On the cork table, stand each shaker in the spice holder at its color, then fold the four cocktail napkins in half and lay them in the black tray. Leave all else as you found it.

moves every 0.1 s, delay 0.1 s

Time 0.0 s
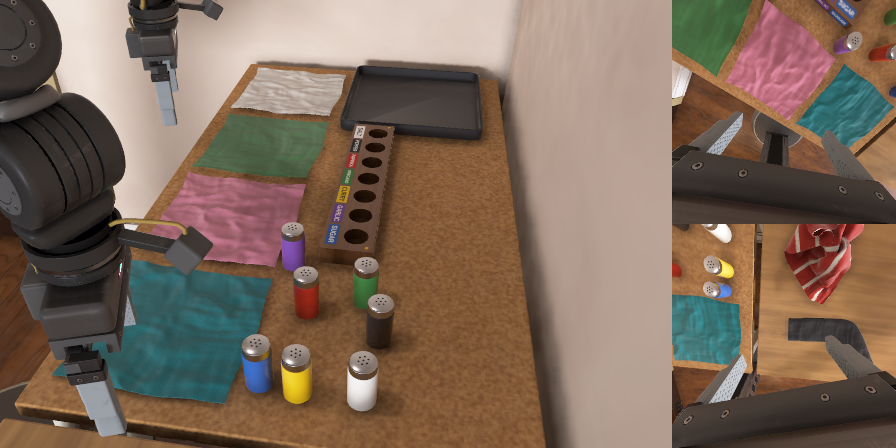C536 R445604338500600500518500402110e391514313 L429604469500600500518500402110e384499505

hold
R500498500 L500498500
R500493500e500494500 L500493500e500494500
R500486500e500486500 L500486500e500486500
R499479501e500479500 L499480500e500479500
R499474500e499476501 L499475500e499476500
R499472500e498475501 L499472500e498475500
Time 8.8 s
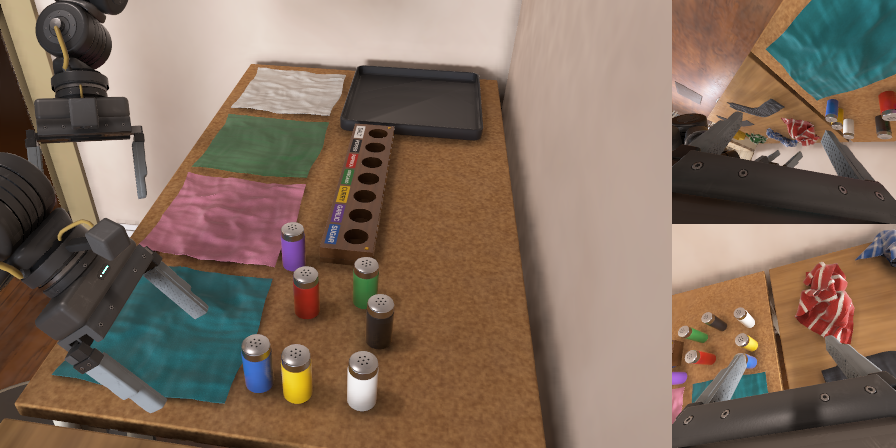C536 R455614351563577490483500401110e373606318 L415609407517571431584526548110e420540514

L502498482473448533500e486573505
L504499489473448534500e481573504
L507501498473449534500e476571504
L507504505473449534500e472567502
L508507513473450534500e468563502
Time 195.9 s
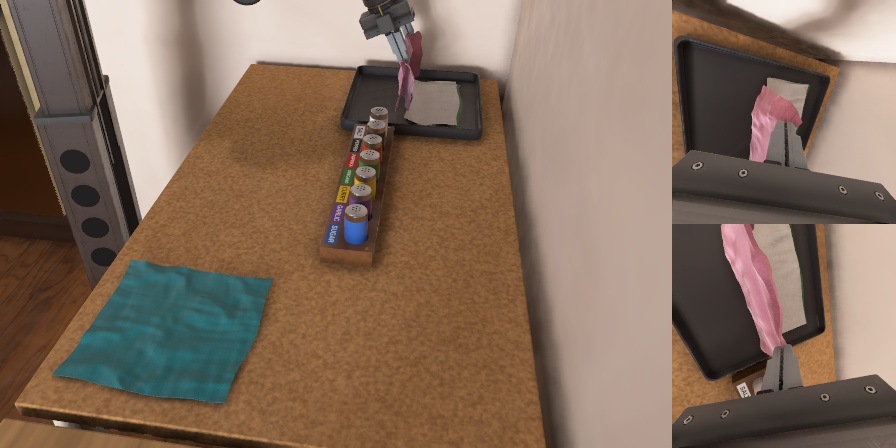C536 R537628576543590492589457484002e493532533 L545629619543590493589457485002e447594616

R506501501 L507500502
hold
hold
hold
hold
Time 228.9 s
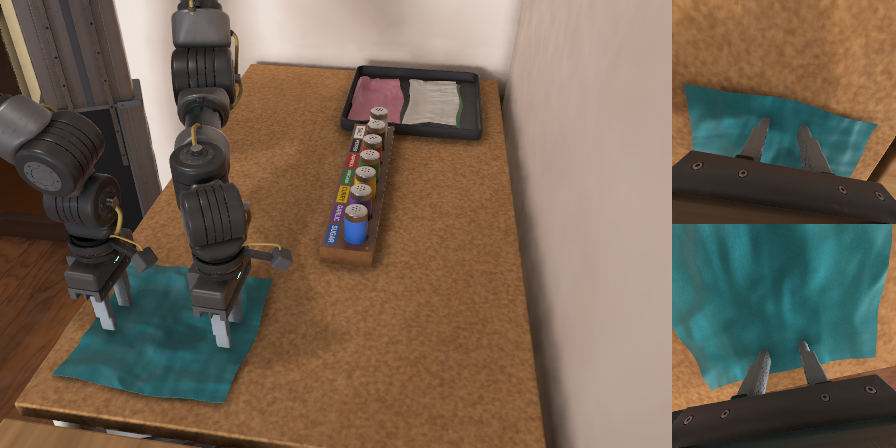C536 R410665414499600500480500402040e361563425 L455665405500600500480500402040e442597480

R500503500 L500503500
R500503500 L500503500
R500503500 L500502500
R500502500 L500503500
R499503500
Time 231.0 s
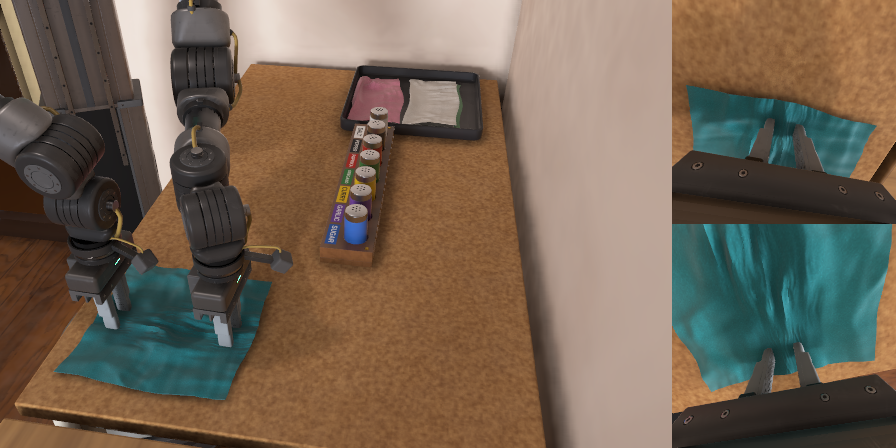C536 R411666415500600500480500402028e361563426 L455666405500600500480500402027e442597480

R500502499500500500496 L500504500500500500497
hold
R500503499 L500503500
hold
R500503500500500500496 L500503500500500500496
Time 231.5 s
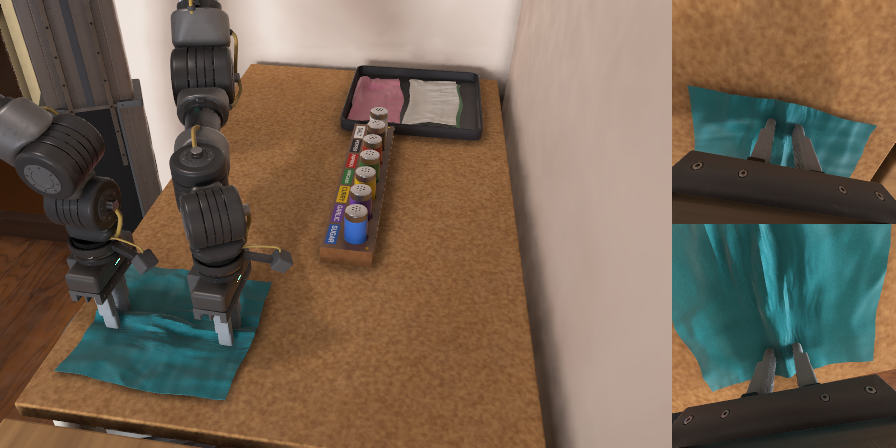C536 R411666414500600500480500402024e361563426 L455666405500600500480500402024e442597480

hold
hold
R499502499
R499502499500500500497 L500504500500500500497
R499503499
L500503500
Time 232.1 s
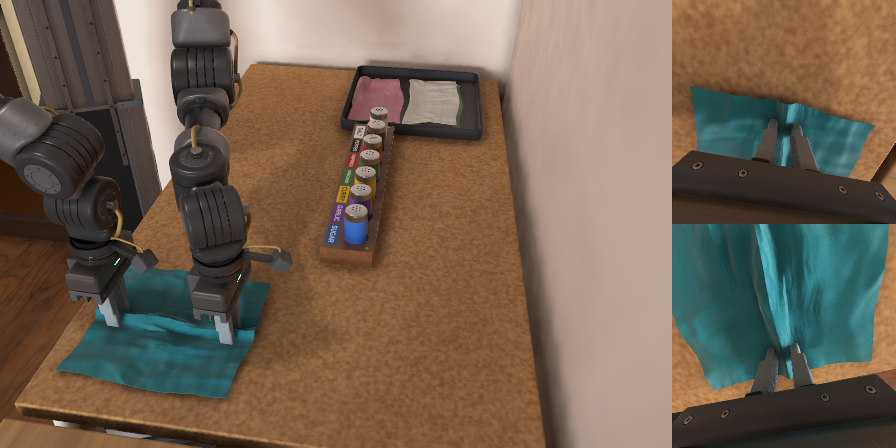C536 R410666415500600500480500402018e361563426 L455666405500600500480500402019e442597480

hold
R500503499500500500496 L500503500500500501496
hold
hold
hold
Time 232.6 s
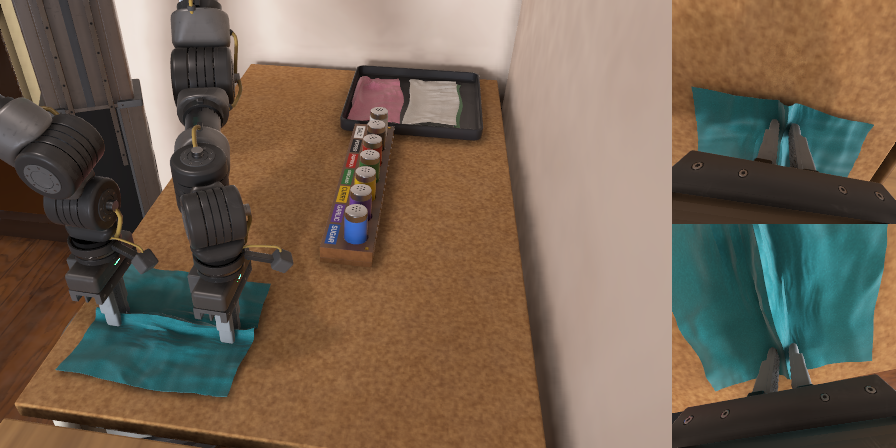C536 R410666415500600500480500402015e361563426 L455666405500600500480500402015e442597480

R500502499500501500496 L500504500500500500497
hold
hold
R499503499 L500503499
R499503499500500500494 L500503499500500500494
R500503499500500500494 L500503499500500500494
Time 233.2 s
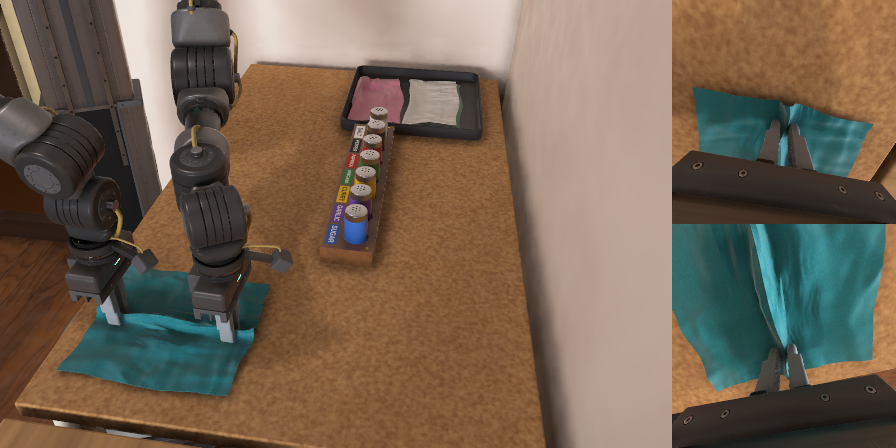C536 R410666415500600500480500402005e361563426 L455666405500600500480500402006e442597480

L500503500500501500495
hold
L500504500
hold
hold
L500503500
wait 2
R500502499 L500504500
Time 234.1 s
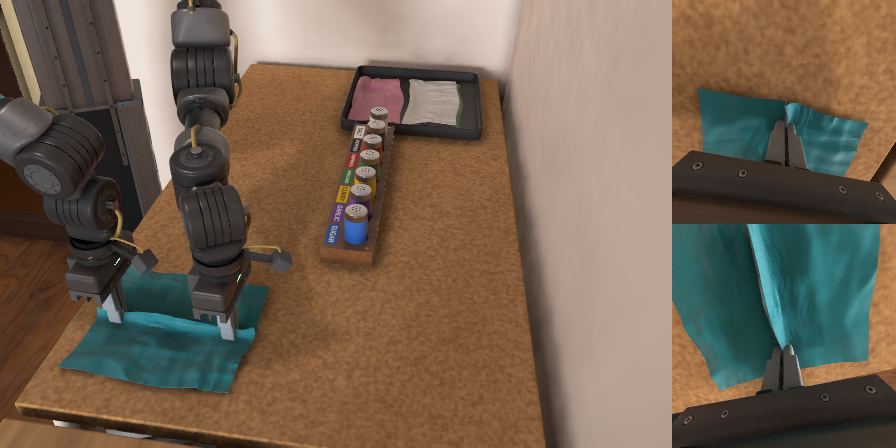C536 R410666415500600500480500402002e361563426 L455666405500600500479500402002e442597480

hold
hold
R500503499 L500503500
hold
hold
hold
L500504500
hold
hold
R500502499
L500503500
R500503499
hold
hold
L500504500
hold
hold
hold
L500503500
hold
R500502499
L500504500
hold
R500503499
L500503500
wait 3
L500504500
hold
R500502499
hold
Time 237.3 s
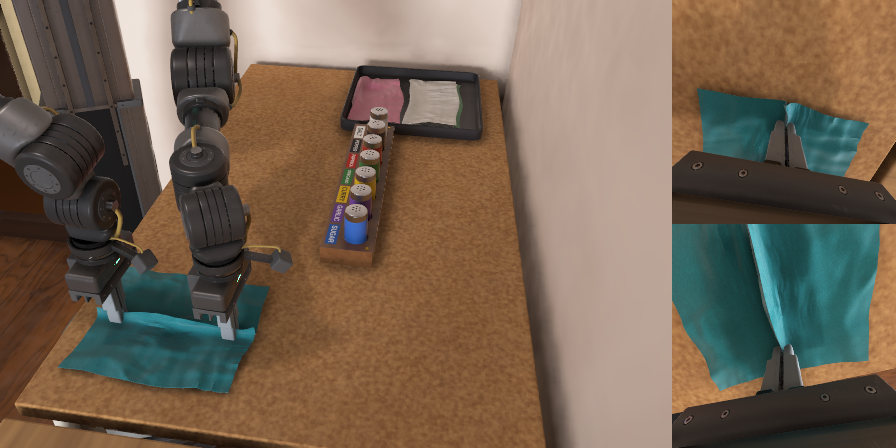C536 R410666415500600500480500402002e361563426 L455666405500600500479500402002e442597480

R500503499 L500503500
hold
hold
hold
L500504500
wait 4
R500496499498500500500 L500497500499500501500
R500488499496500501500 L499489500497499501500
R500478499494500501500 L499479500494499501500
R500472500492500502500 L499473500492500501500
R499470501491500502500 L500470501491500502500
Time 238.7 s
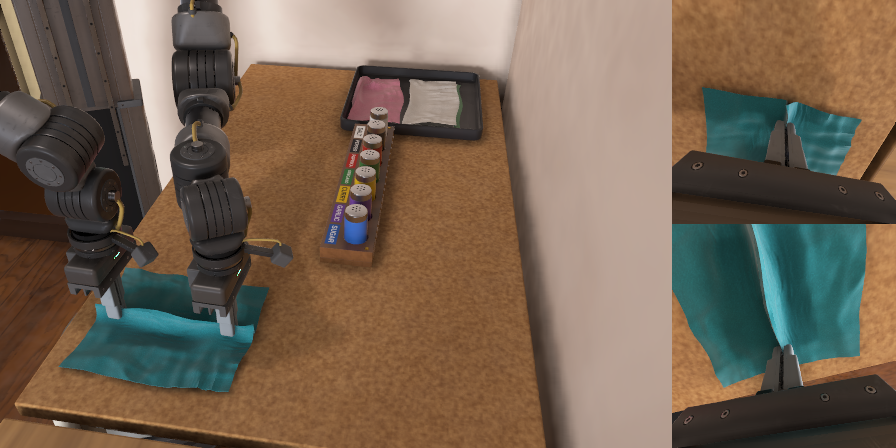C536 R411661414499600494480494402002e359560422 L454661405499600495480495402002e441600485

R500469501491500502500 L500469500491500502500
R500470499492500502500 L500470499491500502500
R500470498492500502500 L500470499492500502500
R500470499493500502500e507477494 L500470499492500502500
R499470500493500501500e510471494 L499470499493500501500
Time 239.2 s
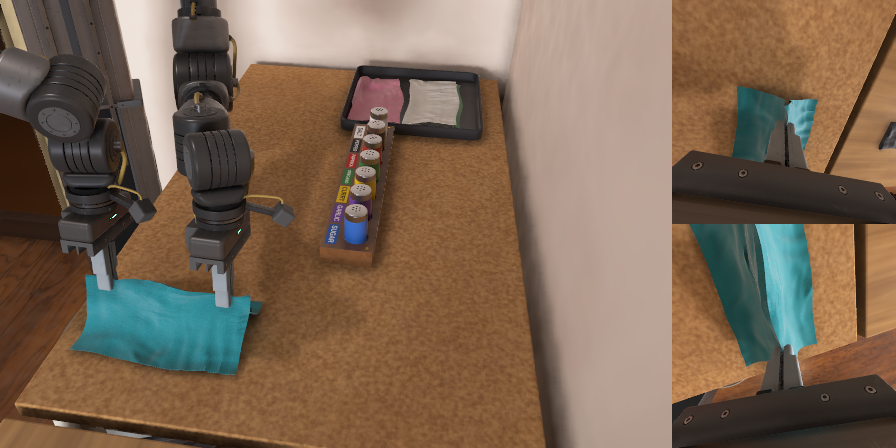C536 R410646414496598480480480404002e360552419 L455646405495598480481480404002e438603491

R499469499493500502500e511467495 L499470499493500501500
R498470499494500502500e510468496 L499470500494500501500
R495471500494500502500e510469497 L496472503494500502500
R490473500493499501500e507468496 L492473506494499501500
R486479502494494501500e501470494 L488478511494494501500
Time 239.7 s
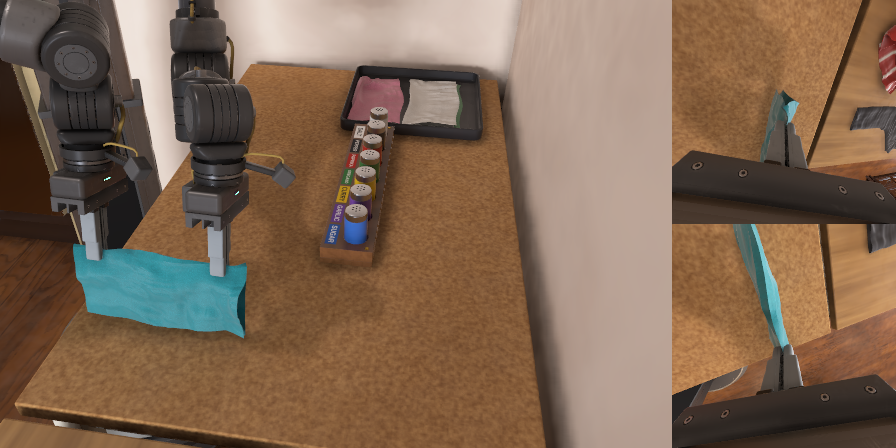C536 R409632414494595469481469407002e364536417 L454632405493595470481469407002e436604493

R484484503496490501500e497472493 L485483515495490500500
R483490504497488501500e495476493 L483490519496488500500
R482493503497488500500e495476494 L482493520497488500500
R481496503497488500500e493482494 L481497521497488501500
R481496503497489500500e491489494 L481497520497489501500
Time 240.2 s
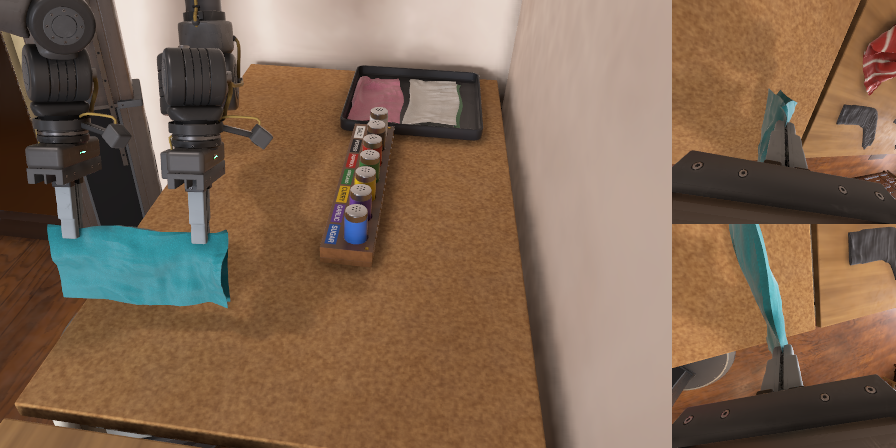C536 R401626415499592462496462408002e362525413 L446625413499592462496462408002e442609504

R484498504498491501500 L484498517498492501500
R489499503499494501500 L489499512499494501500
R495499501 L495499506
hold
L500500500
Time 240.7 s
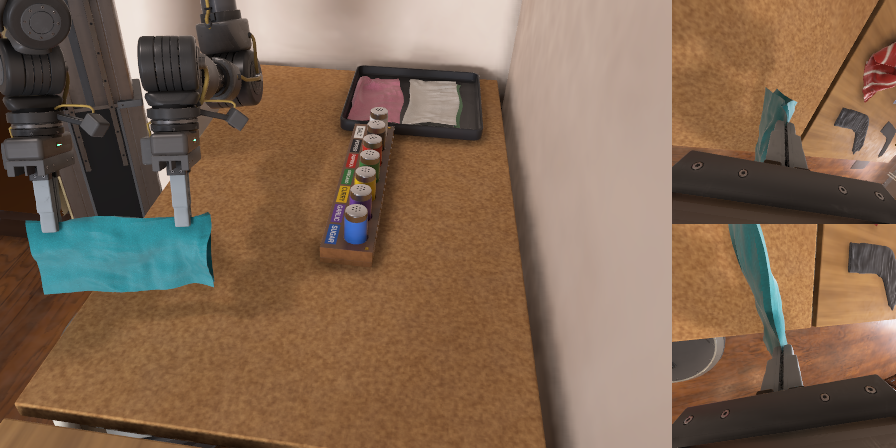C536 R396625416503591460507460409002e359523412 L441625420502591460507460409002e448610509

hold
hold
hold
hold
hold
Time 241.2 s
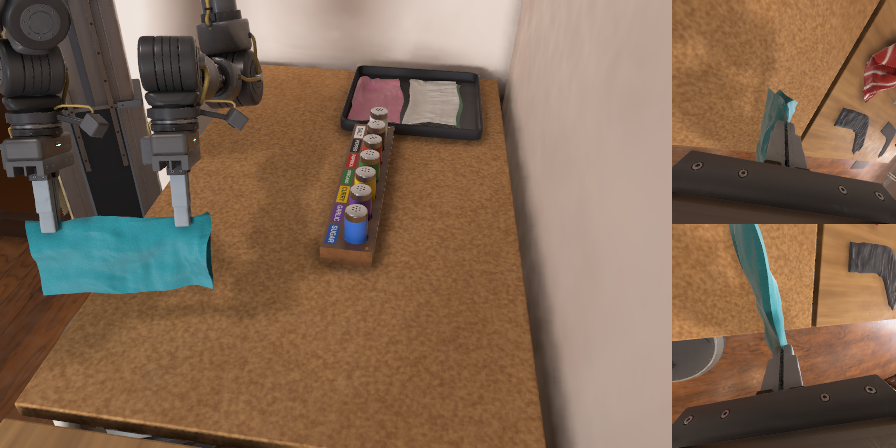C536 R396625416503592460507460409002e359523412 L441625419502592460507460409002e448610509

hold
hold
hold
hold
hold
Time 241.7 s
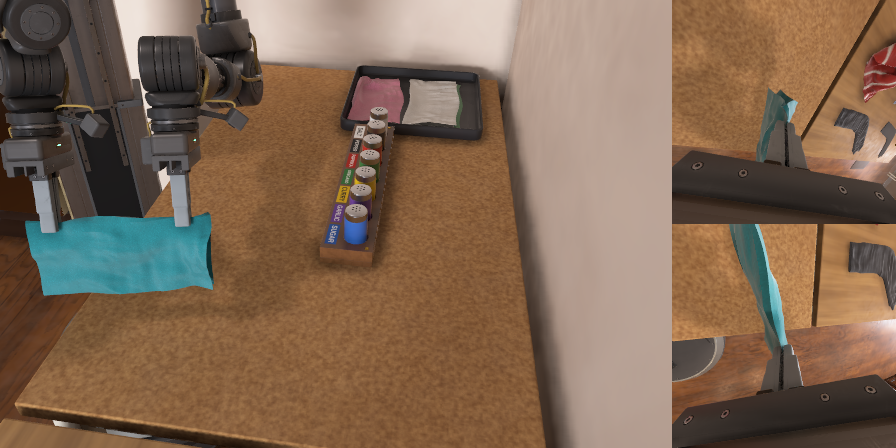C536 R396625416503592460507460409002e359523412 L441625419502592460507460409002e448610509

hold
hold
B494500500
B481500500
B464500500
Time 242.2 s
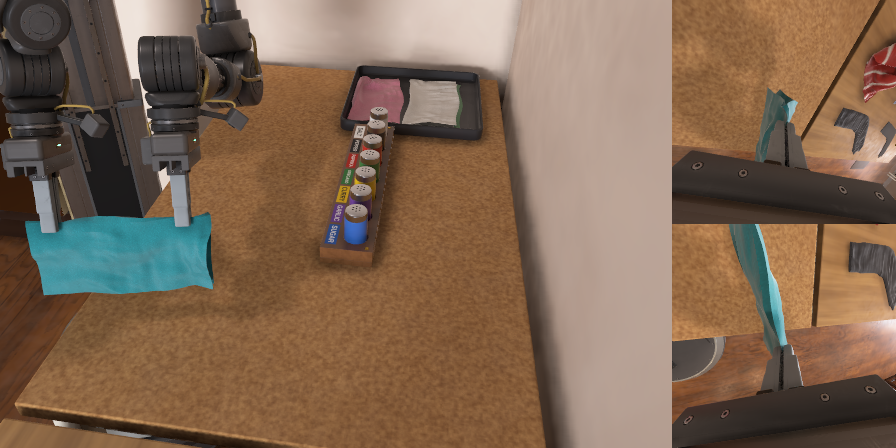C536 R396625417502592460507460409002e358523415 L440625420502592460507460409002e447610512

B452500500
B446500500
B449500500
B457500500
B473500500
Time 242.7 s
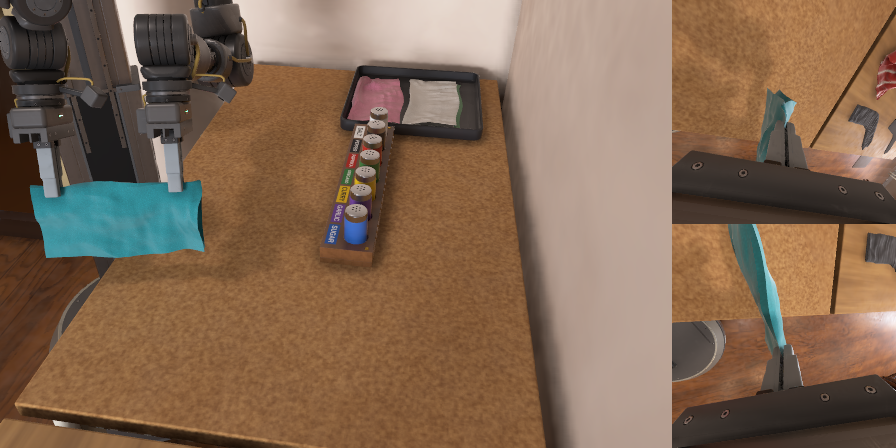C536 R388624442503591459507459409002e351523438 L432624445502591459507459409002e439610536

B490500501
B500500506
B502500513
B501500522
B500500530
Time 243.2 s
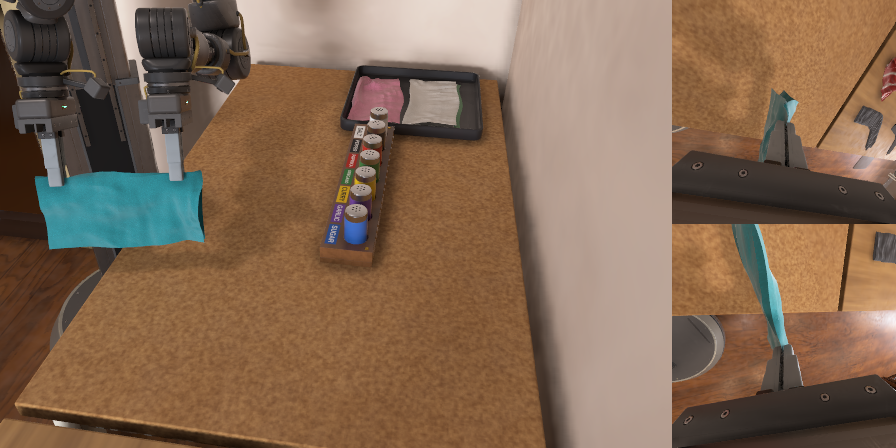C536 R389625445503592460509460409002e354524440 L434625449503592460509460409002e439610540

L500498504 B500500538
B499500545
R501501499 B500500552
L501501499 B500500558
R501500501 B500500563
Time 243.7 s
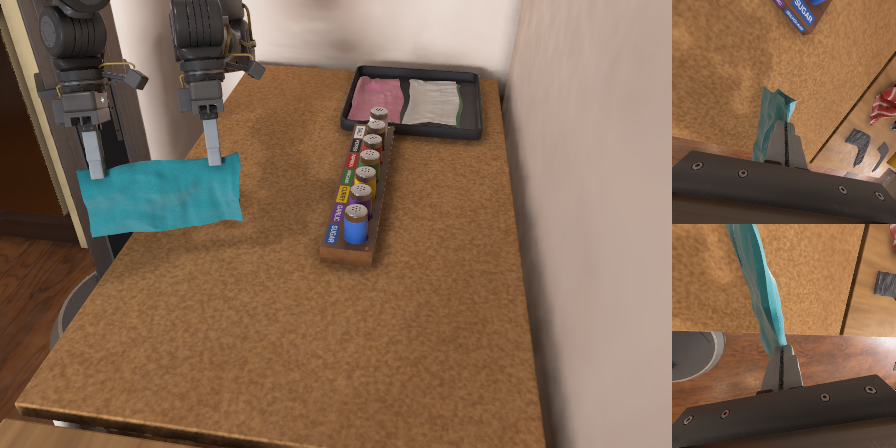C536 R407625451510592461523460411002e374524441 L450625463509592461523460411002e441610554

B500500568
L500499502 B500500574
B500500579
R501500500500499500500 L501500501500499499500 B500500581
B500500584
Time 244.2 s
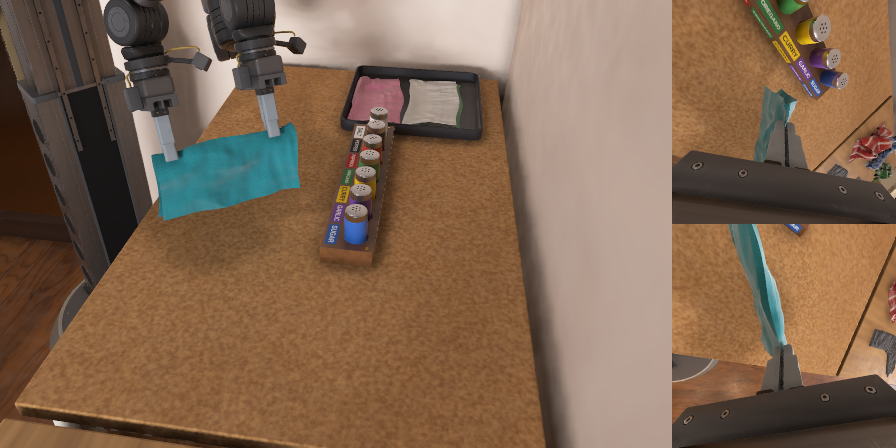C536 R433625467519592465545460420002e405524449 L472625489519592465545460420002e440610576

B500500587
B500500588
B500500588
B500500589
B500500588
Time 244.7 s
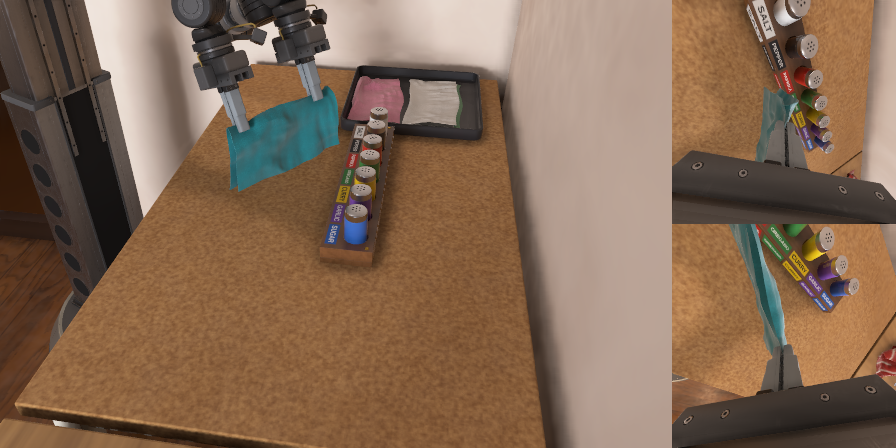C536 R458625494529592473568460438002e437524468 L488625527530591473568459438002e431610601

B500500585
B500500583
B500500580
B500500576
B500500572
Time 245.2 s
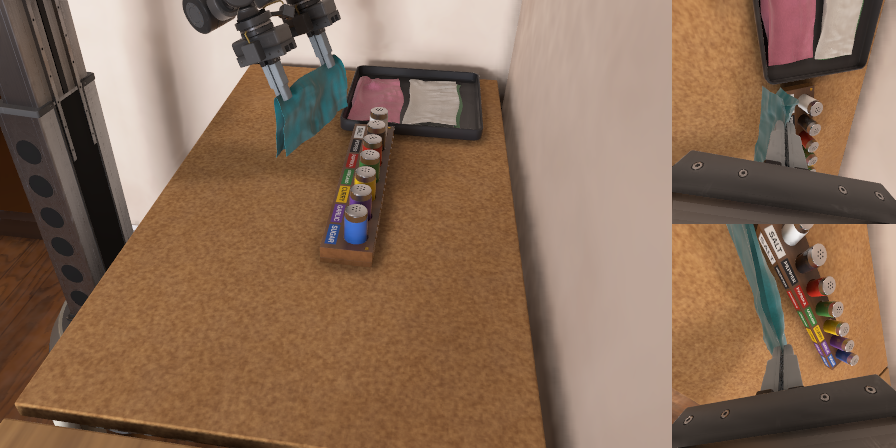C536 R473625526536592483583460461002e460524494 L492625567537591483583459461002e416610619

L500500499 B500500566
B500500560
B500500554
B500500547
R500500499 B500500540
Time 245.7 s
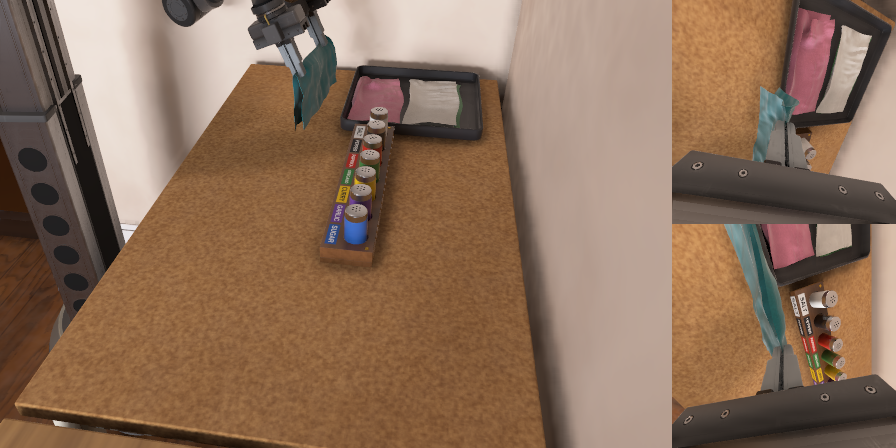C536 R478625551539592491589460480002e472524517 L487625595540591491589459480002e403610630

R500500498 B500500533
L500500499 B500500525
B500500517
L500500498 B500500509
B505500503
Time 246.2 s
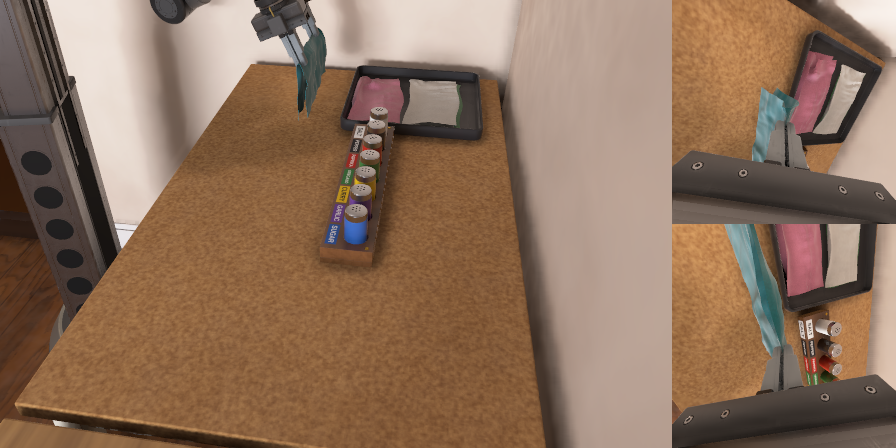C536 R478625562540592495591460489002e475524526 L483625607540591495591459489002e397610633

R500499499 B518500500
R501500499500501500500 L502500500 B535500499
L505502501499501501500 B546500500
B546500500
B537500500
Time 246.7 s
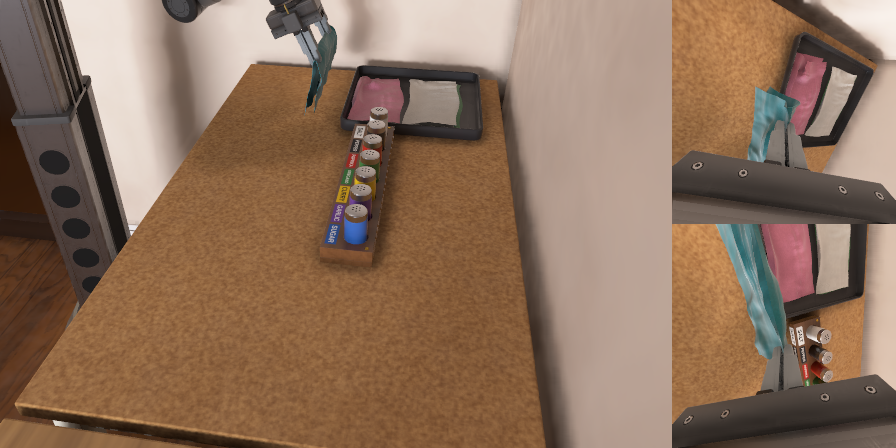C536 R492624564540591495591459489002e491524528 L498625609540591494591459489002e413610633

B521500500
hold
hold
hold
hold
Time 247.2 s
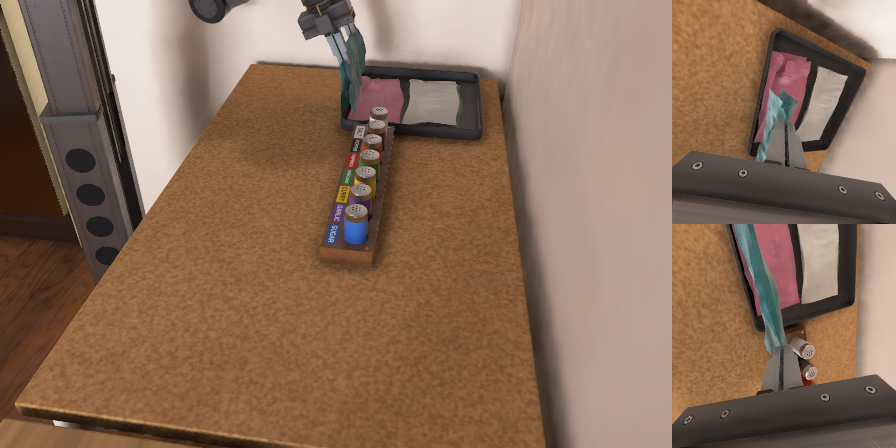C536 R499624565540591495591460489002e497523528 L505625610540591494591459489002e418610634

L506503500
hold
hold
hold
hold
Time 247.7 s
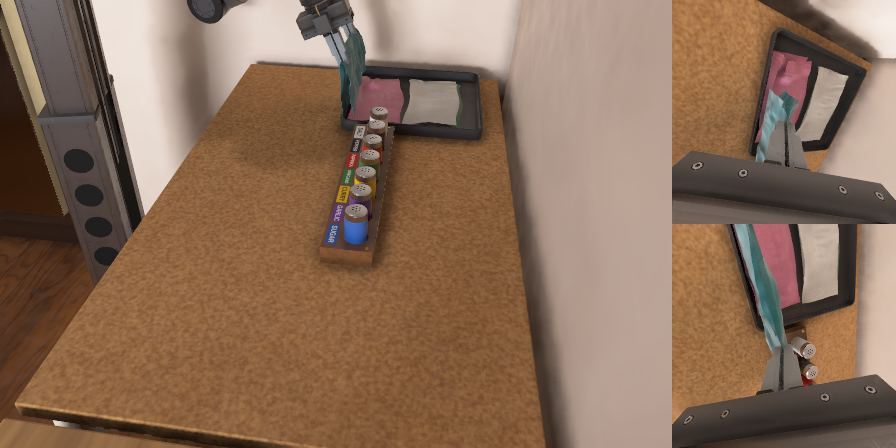C536 R501625565540592494591460489002e497524528 L506625610540592494591460489002e419610634

hold
hold
hold
hold
hold
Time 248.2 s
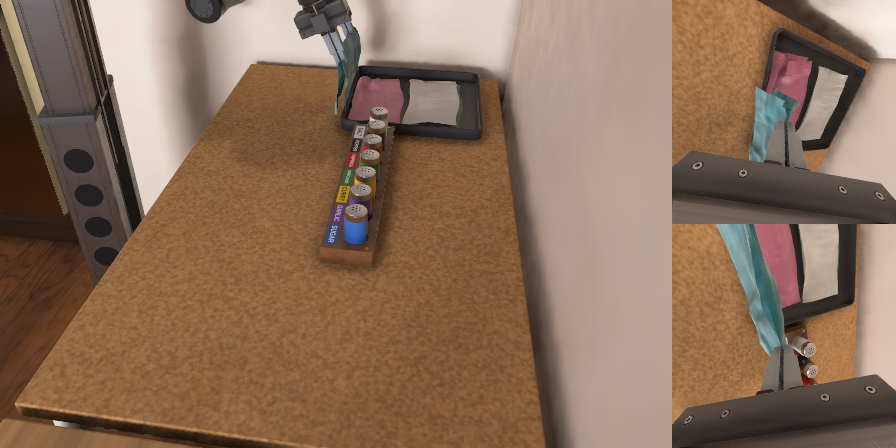C536 R500625565540592495591460489002e497524528 L506625609540592494591460489002e418610634

hold
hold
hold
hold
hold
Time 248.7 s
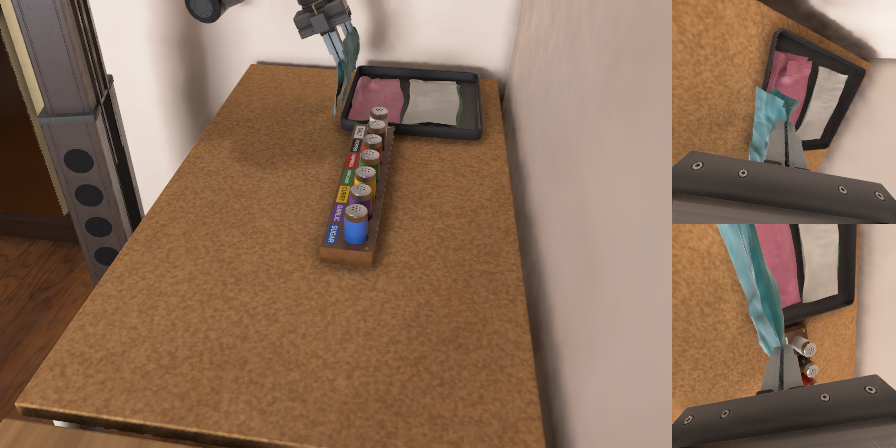C536 R500625565540591495591460489002e497524528 L505625609540591494591460489002e418610634

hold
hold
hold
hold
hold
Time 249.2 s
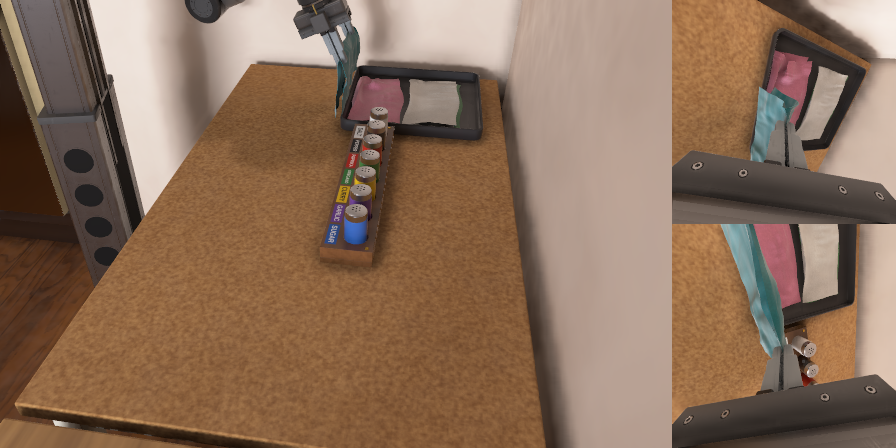C536 R500625565540591495591460489002e497524528 L505625609540591494591460489002e418610634

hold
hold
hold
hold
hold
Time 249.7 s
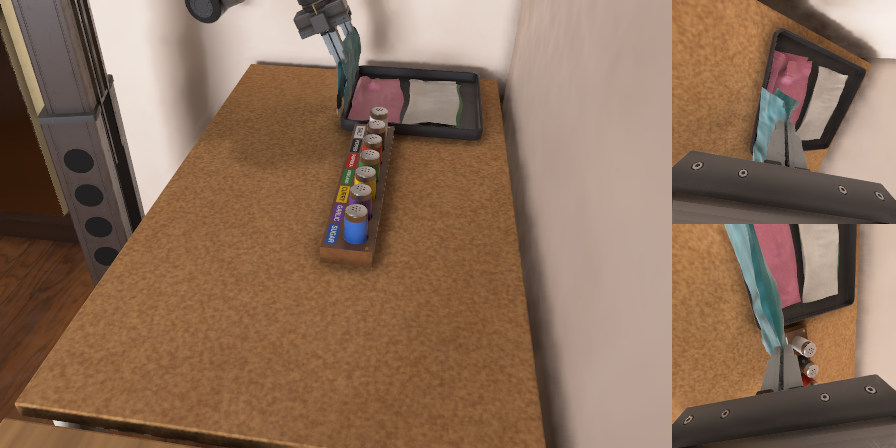C536 R500625565540591495591460489002e497524528 L505625609540591494591460489002e418610634

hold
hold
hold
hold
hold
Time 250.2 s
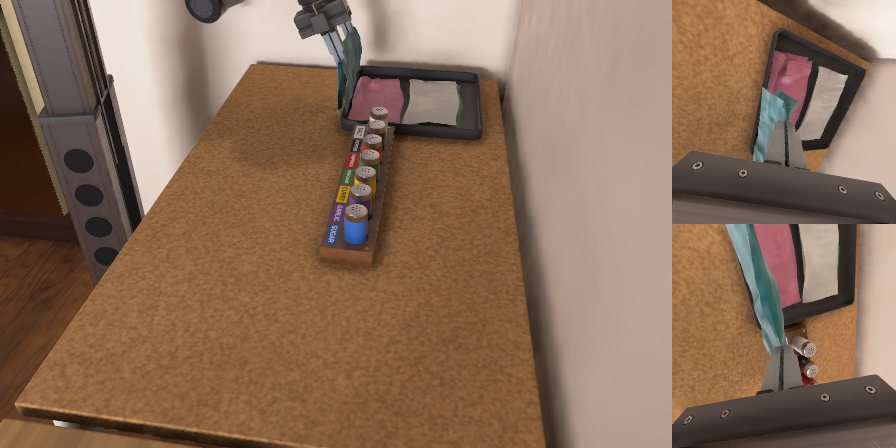C536 R500625565540591495591460489002e497524528 L505625609540591494591460489002e418610634

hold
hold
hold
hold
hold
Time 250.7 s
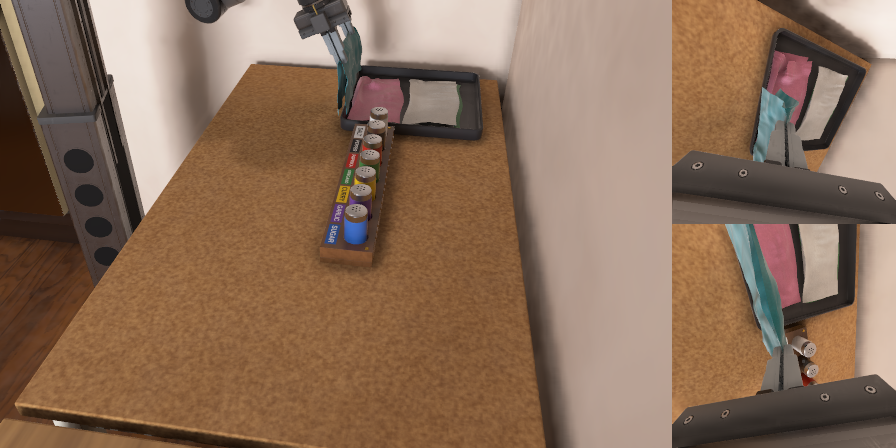C536 R500625565540591495591460489002e497524528 L505625609540591494591460489002e418610634

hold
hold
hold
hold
R505500501 L506500501
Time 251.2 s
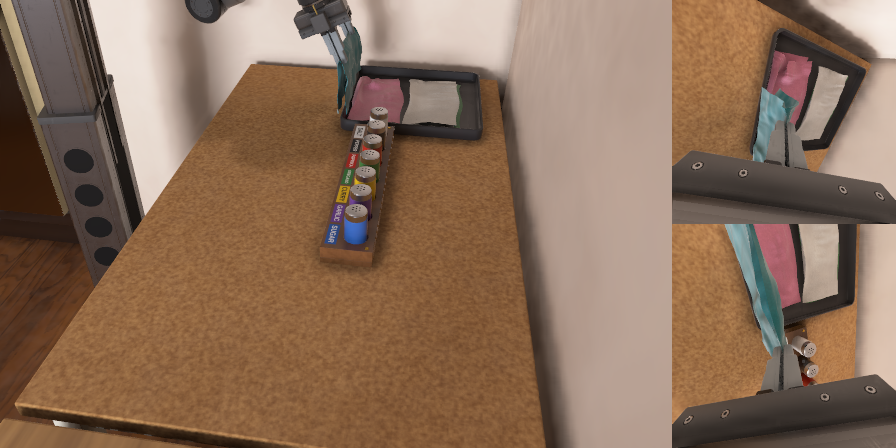C536 R500625565540591495591460489002e497524528 L505625609540591494591460489002e418610634

R512500503 L512500503
R519501505500501499500 L520500504500501499500
R523501505 L524501505
R525501506500501498500 L527501506500501498500
R526500506 L527500506
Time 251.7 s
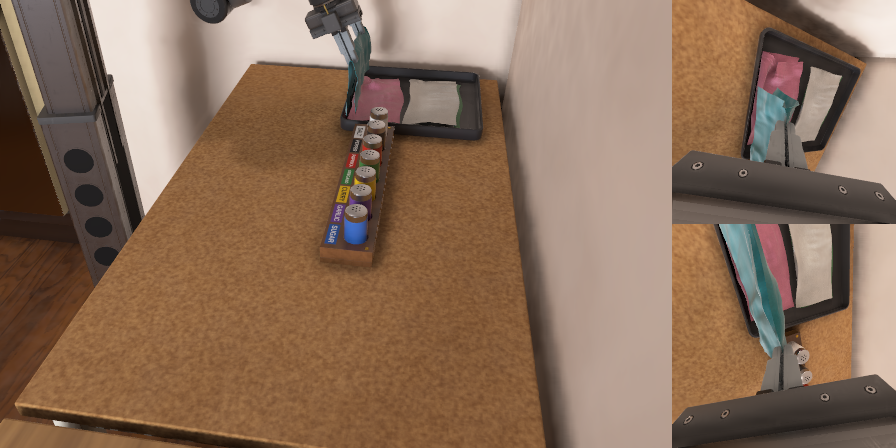C536 R508625567541591494590459488002e497524527 L514625611541591494590459488002e424608629

R525500506500501499500 L527500506
R525500506500501499500 L526500506500501499500
R525501507 L527501506500501498500
R525501506500501498500e498499506 L526501506
R525501506e498499506 L527500506
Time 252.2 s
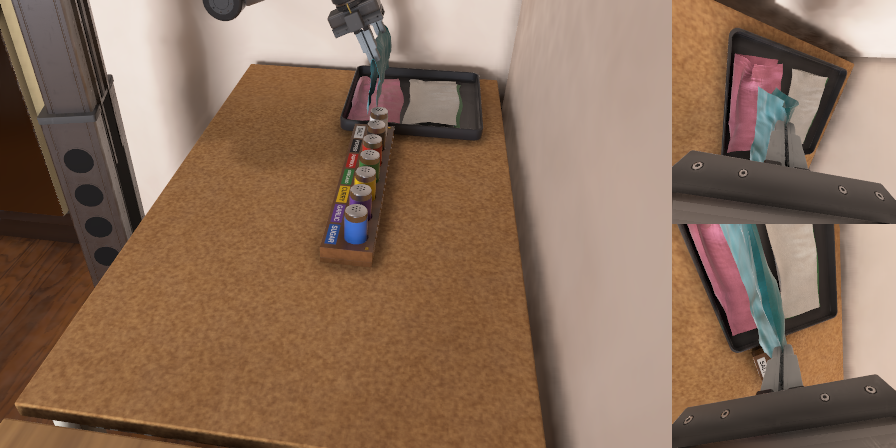C536 R520626570542590493589457486002e497525527 L527626614543590493589457487002e432605623

R525500507500501498500e499505502 L527500506500501499500
R525500506e500513497 L526500506500501498500
R525501505500501499500e499511500 L526501505500501498500
R525501505500501498500 L526500505
R525500507 L527500505500501499500
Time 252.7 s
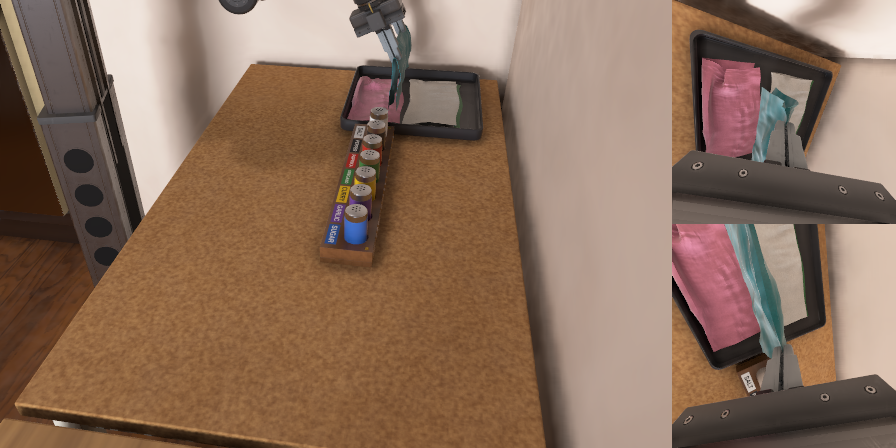C536 R533626572544589492588455485002e496528529 L540626616544589492588455485002e442599619

R525500507e497510506 L526500507500501498500
R524500507500501499500e496512506 L526500506
R519501505e496510506 L520500505
R513500503 L514499503500500499500
R507500501500500499500 L506500502
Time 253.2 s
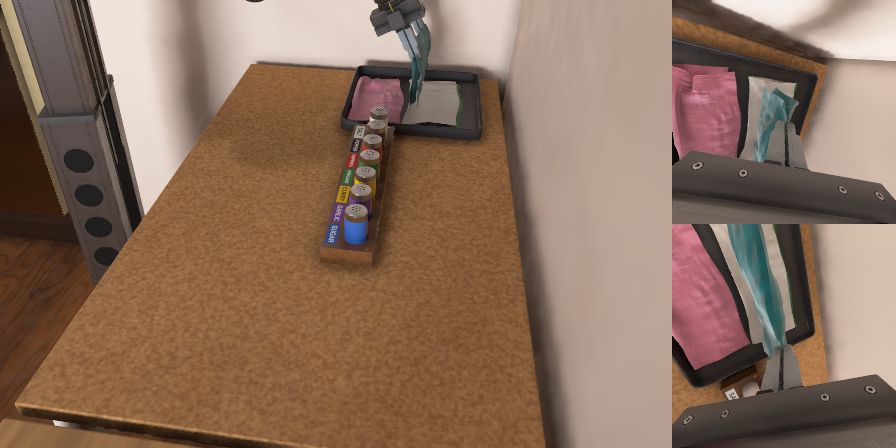C536 R543626575545589491587454484002e494532532 L551626619545589492587454484002e450593618

hold
hold
L500500500
hold
hold
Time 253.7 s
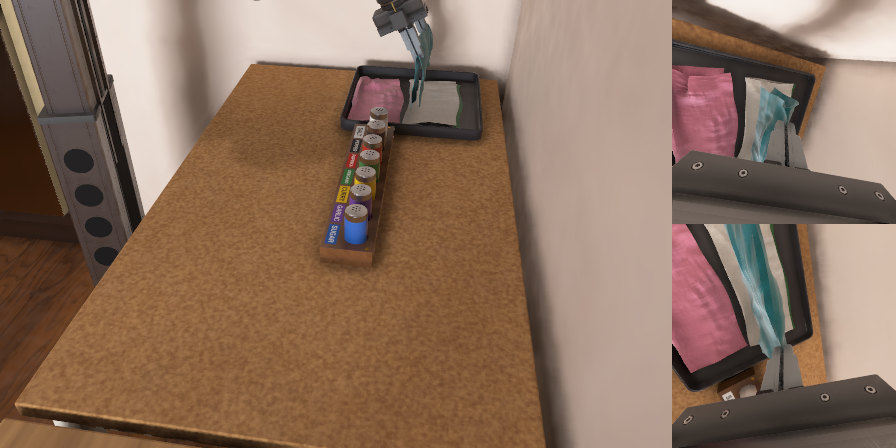C536 R543626575546588491587453484002e494532532 L551626619546588491587453484002e450593618

hold
hold
hold
hold
hold
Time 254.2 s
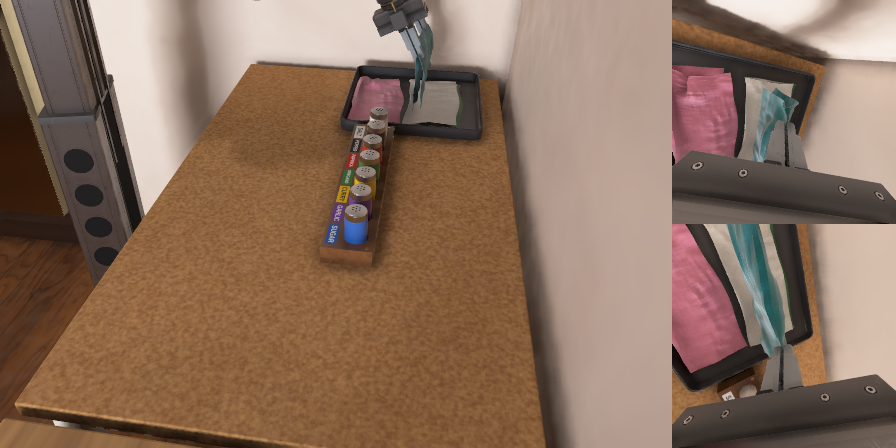C536 R543626575546588491587453484002e494532532 L551626619546588491587453484002e450593618

hold
hold
hold
hold
hold
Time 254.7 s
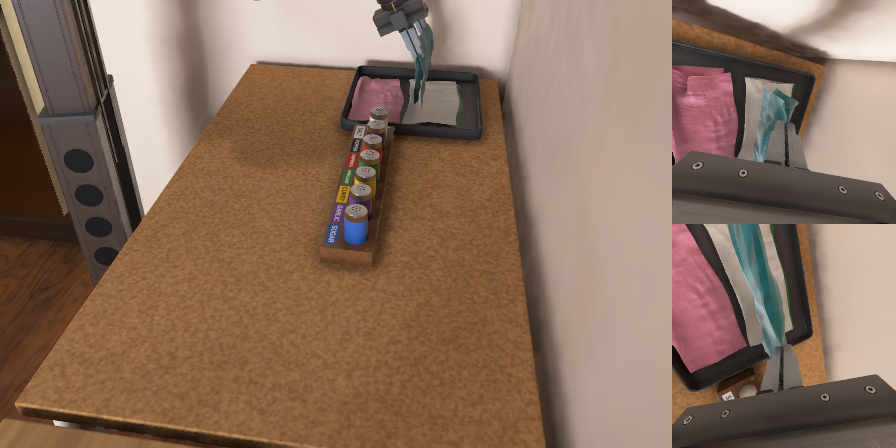C536 R543626575546588491587453484002e494532532 L551626619546588491587453484002e450593618

hold
hold
hold
hold
hold
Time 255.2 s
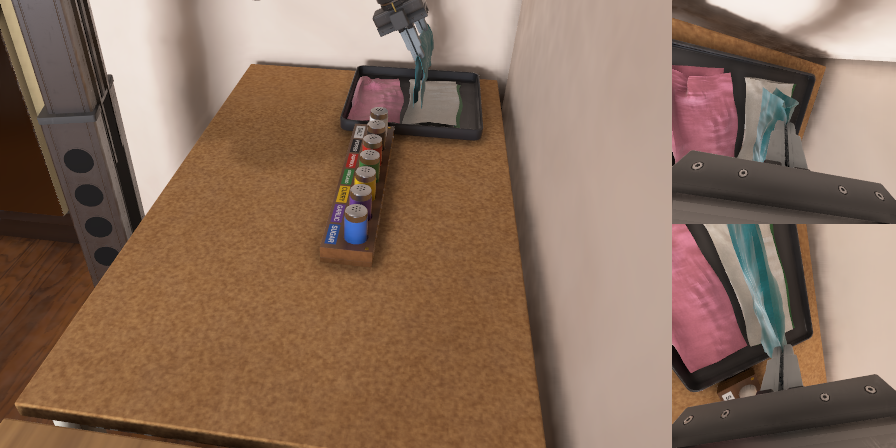C536 R543626575546588491587453484002e494532532 L551626619546588491587453484002e450593618

R499503500 L500503500
R499507500 L499507500
R498512500 L498512500
R497514501 L497513500
R494514501501500499500 L495514501
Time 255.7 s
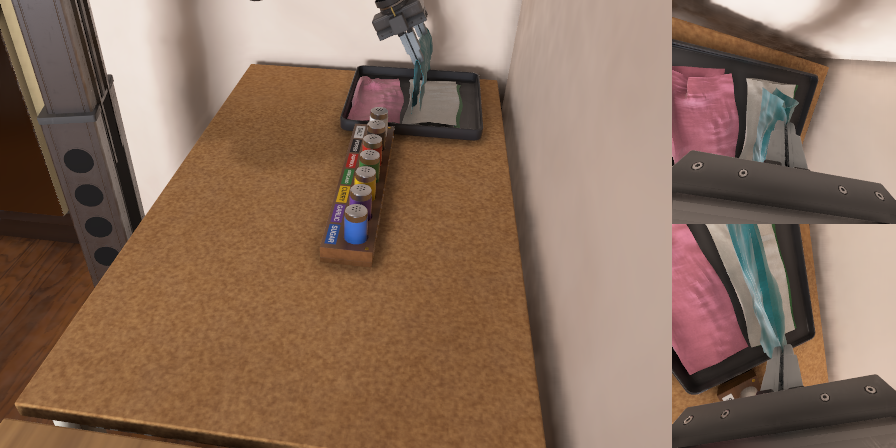C536 R543630575546589491587453484002e493535533 L551630619546588491587453484002e449593617

R492512501 L492513501
R489512501 L489512502
R488511502 L488510502
R487510503e498512500 L487509502
R488509503e498513498 L487510502
